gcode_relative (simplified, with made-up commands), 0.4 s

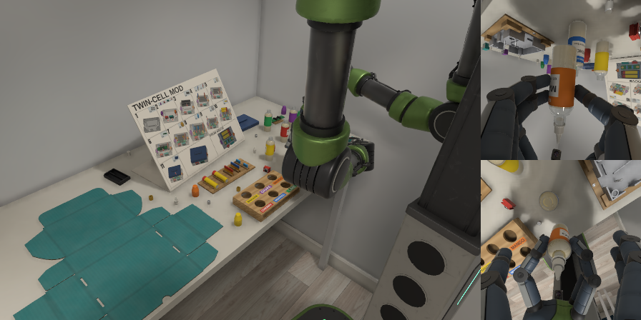R 393 -154 965, 0 0 -100, -34 -94 0, 126, tips 0 -75 145, 12 74 146, -12 74 147. L 390 -152 942, 78 -45 -44, 50 87 0, 25, tips 0 23 145, 12 -20 147, -12 -18 146. Base. Camera -231 617 1545, 65 -51 -57, -60 -80 3

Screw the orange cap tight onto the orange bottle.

T1 G91 G1 X-1.1 Y-2.8 Z0.0 A0.1 B0.0 C0.0 S126.1
T2 G91 G1 X-1.2 Y-2.3 Z0.6 A0.1 B-0.1 C0.0 S10.3
M100 (base) 7.1 24.5 1.0
